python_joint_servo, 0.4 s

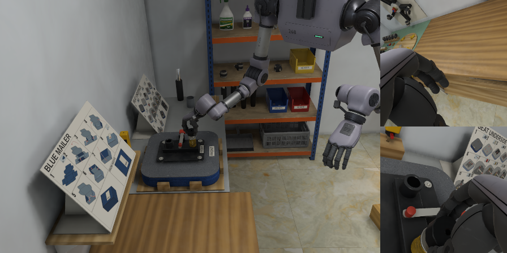R joints 0 5 79 -32 -78 93, 395 -413 208, 1 1 -100, 7 -100 -1, 38, tips 14 19 124, 23 71 125, 5 74 125, -12 43 56, -28 40 51. L joints -14 25 134 16 -81 17, 389 330 417, 0 0 -100, -100 0 0, 60, tips 15 -9 125, 24 -85 126, 5 -85 125, -14 -85 122, -36 -85 110. Torso joints 728. Base. Camera 1329 711 1143, -54 -66 -52, -74 67 -7
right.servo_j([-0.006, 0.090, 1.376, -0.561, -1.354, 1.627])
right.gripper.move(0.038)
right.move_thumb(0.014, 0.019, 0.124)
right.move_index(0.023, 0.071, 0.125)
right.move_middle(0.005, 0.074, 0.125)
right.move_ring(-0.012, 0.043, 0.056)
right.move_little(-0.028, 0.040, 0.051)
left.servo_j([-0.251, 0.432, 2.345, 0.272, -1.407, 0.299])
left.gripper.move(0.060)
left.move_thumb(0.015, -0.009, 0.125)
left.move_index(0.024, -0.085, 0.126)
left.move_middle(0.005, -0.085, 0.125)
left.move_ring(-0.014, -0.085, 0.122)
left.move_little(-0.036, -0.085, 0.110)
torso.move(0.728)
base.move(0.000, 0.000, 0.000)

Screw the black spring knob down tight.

right.servo_j([0.266, 0.105, 1.062, -0.367, -1.775, 2.318])
right.gripper.move(0.024)
right.move_thumb(0.018, 0.050, 0.115)
right.move_index(0.022, 0.056, 0.121)
right.move_middle(0.005, 0.057, 0.120)
right.move_ring(-0.012, 0.042, 0.056)
right.move_little(-0.027, 0.040, 0.051)
left.servo_j([-0.252, 0.434, 2.346, 0.274, -1.406, 0.301])
left.move_thumb(0.015, -0.010, 0.124)
left.move_index(0.024, -0.084, 0.126)
left.move_ring(-0.014, -0.084, 0.122)
